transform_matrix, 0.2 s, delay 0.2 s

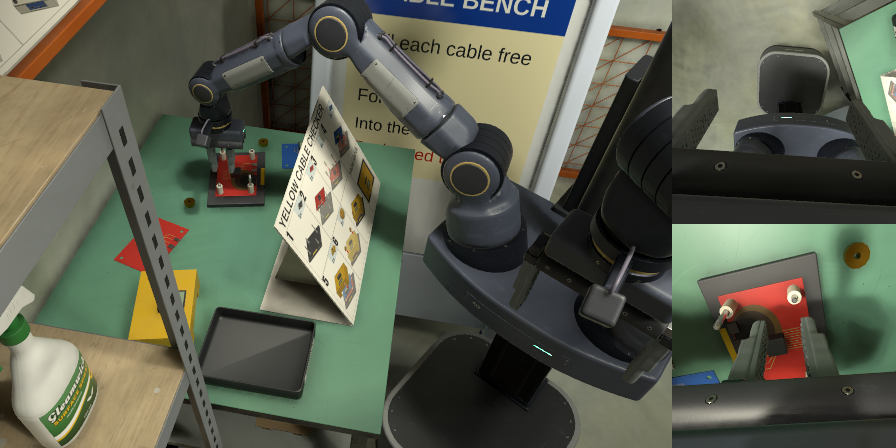R 242 -715 95, -1 0 -100, 61 -79 0, 28. L 437 91 510, 0 0 -100, 0 -100 0, 110. Base. Camera 828 98 987, -52 -42 -74, -66 75 4
right matrix: 0.790 0.613 -0.009 0.242 0.613 -0.790 -0.002 -0.715 -0.008 -0.004 -1.000 0.095; gripper: 0.028
left matrix: 1.000 0.000 -0.002 0.437 0.000 -1.000 0.001 0.091 -0.002 -0.001 -1.000 0.510; gripper: 0.110
base: 0.000 0.000 0.000

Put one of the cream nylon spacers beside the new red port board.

right matrix: 0.992 -0.127 -0.002 0.258 -0.127 -0.992 -0.002 -0.717 -0.002 0.002 -1.000 0.086
left matrix: 1.000 0.000 -0.002 0.436 0.000 -1.000 0.003 0.090 -0.002 -0.003 -1.000 0.510
